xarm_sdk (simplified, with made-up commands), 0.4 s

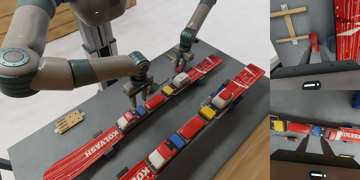R 528 -128 162, 0 0 -100, 1 -100 0, 50. L 431 304 25, 0 0 -100, 100 -1 0, 35. Base. Camera 833 -361 801, -48 33 -81, 62 78 -4
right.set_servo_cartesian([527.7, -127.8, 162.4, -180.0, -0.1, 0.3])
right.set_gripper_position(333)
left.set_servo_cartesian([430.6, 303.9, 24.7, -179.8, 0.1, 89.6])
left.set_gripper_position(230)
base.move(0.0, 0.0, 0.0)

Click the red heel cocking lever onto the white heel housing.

right.set_servo_cartesian([527.2, -143.6, 180.2, -180.0, 0.0, 0.3])
left.set_servo_cartesian([453.9, 273.4, 129.7, -179.8, 0.1, 89.6])
left.set_gripper_position(165)
